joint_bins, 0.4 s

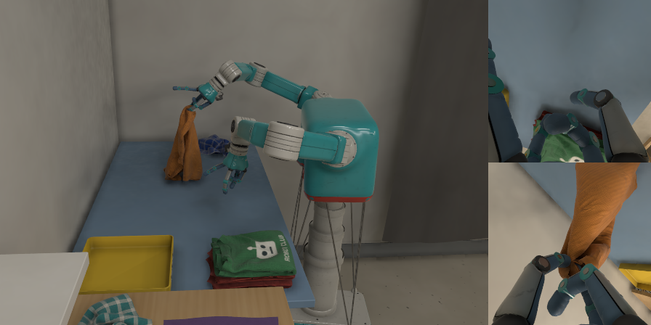R joints 106 41 -67 94 66 -80 -24, 582 -42 323, 71 15 -69, -21 98 0, 4, tips 0 -8 123, -17 0 79, 0 9 123, -98 0 106. L joints 101 80 -88 132 -86 77 -36, 383 270 147, 16 4 -99, -31 -95 -9, 36, tips 0 10 121, 99 0 106, 0 -39 123, 17 0 79. Torso joints 352. Base. Camera 261 1585 786, 6 -92 -38, -100 -8 4

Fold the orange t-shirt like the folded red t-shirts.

141 119 132 132 129 115 142 0 128 128 128 128 128 128 128 128 128 128 128 128 128 128 128 128 128 128 128 74 128 128 128 128 128 128 128 128 128 128 128 128 128 128 128 128
